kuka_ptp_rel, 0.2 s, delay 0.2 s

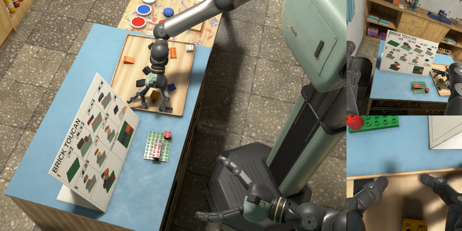R joints 11 38 -20 64 -56 -3 95, 503 -289 806, 31 56 -77, 87 -49 -1, 46, tips 0 -33 145, 23 103 129, 0 31 146, -23 103 129. L joints -8 39 35 126 -68 6 164, 510 287 1266, 70 -67 -25, -61 -74 26, 126, tips 0 76 145, 23 -74 147, 0 -74 147, -23 -74 147. Torso joints 925. Base. Camera 733 586 2166, -18 -50 -85, -95 32 2

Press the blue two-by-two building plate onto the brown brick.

R: PTP_REL {A1 -4.00, A2 1.46, A3 3.12, A4 7.89, A5 -0.05, A6 -5.73, A7 8.59}
R: GRIP(46.7)
L: PTP_REL {A1 -0.04, A2 -0.02, A3 0.05, A4 0.03, A5 -0.01, A6 0.02, A7 0.00}
